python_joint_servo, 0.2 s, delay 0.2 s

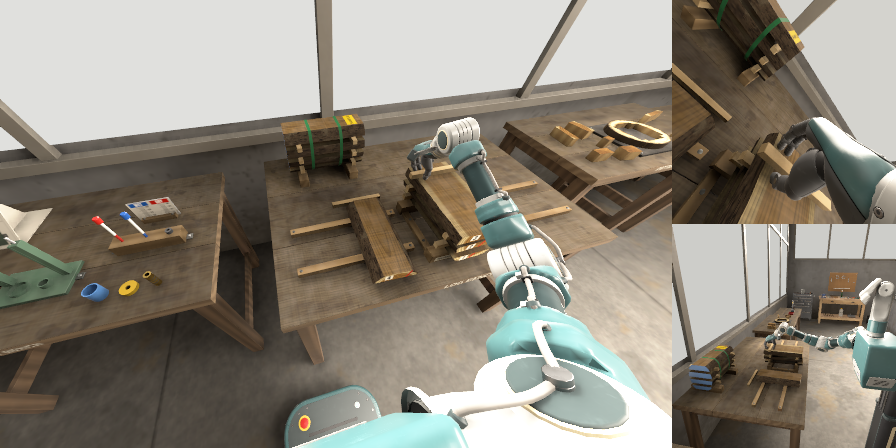R joints 42 48 -16 76 39 -71 -6, 648 -460 181, 3 -24 -97, 100 3 3, 33, tips 15 23 124, 24 73 125, 7 71 126, -10 42 59, -22 41 54. Torso joints 730. Base. Head -15 50. Camera 128 -25 647, 62 -16 -77, -26 -97 0
arm.servo_j([0.741, 0.837, -0.288, 1.325, 0.687, -1.246, -0.108])
arm.gripper.move(0.033)
arm.move_thumb(0.015, 0.023, 0.124)
arm.move_index(0.024, 0.073, 0.125)
arm.move_middle(0.007, 0.071, 0.126)
arm.move_ring(-0.010, 0.042, 0.059)
arm.move_little(-0.022, 0.041, 0.054)
torso.move(0.730)
base.move(0.000, 0.000, 0.000)
head.move(-0.263, 0.872)

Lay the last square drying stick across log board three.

arm.servo_j([0.773, 0.840, -0.290, 1.344, 0.689, -1.290, -0.101])
arm.gripper.move(0.035)
arm.move_thumb(0.015, 0.022, 0.124)
arm.move_index(0.024, 0.072, 0.125)
arm.move_ring(-0.010, 0.041, 0.064)
arm.move_little(-0.022, 0.040, 0.058)
head.move(-0.261, 0.872)
